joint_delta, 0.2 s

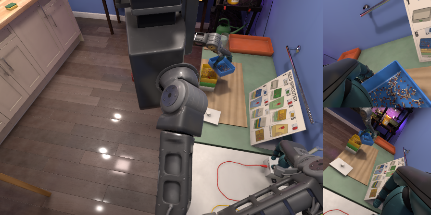R joints -43 59 58 129 106 -85 -45, 320 -400 1197, 0 1 -100, 48 88 1, 6, tips 15 32 125, 16 62 126, 6 43 74, -10 40 66. L joints -3 47 -18 119 15 -69 50, 472 318 967, 1 0 -100, -97 -24 -1, 96, tips 15 15 121, 21 -108 123, 4 -106 125, -12 -105 122. Torso joints 671. Base. Camera -62 -536 1775, 8 58 -81, 99 -16 -2

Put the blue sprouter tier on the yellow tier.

R500500499500499501500501t500500500i500500500m500500499r500500500 L442610525511639650371496t497485503i500514504m500508501r500507502 B500500500
